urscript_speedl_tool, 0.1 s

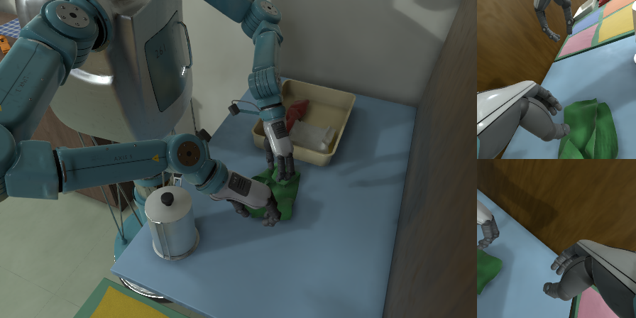R 34 599 456, 15 98 13, 95 -11 -30, 29, tips 15 25 124, 21 69 126, 4 69 125. L 95 677 653, -1 100 -3, -44 3 90, 30, tips 15 -24 125, 21 -69 126, 4 -69 125. Base. Camera 1582, 0 70 72, 100 0 0

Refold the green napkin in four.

speedl(in_tool([0.000, 0.000, 0.000, 0.00, 0.00, 0.00]), a=5) # right
rq_move(179) # right
set_thumb([0.000, 0.000, 0.000]) # right
set_index([0.000, 0.000, 0.000]) # right
set_middle([0.000, 0.000, 0.000]) # right
speedl(in_tool([0.087, -0.032, 0.058, -0.01, -0.05, -0.44]), a=5) # left
rq_move(171) # left
set_thumb([0.000, 0.000, 0.000]) # left
set_index([0.000, 0.000, 0.000]) # left
set_middle([0.000, -0.006, 0.014]) # left
set_base([0.000, 0.000, 0.00])
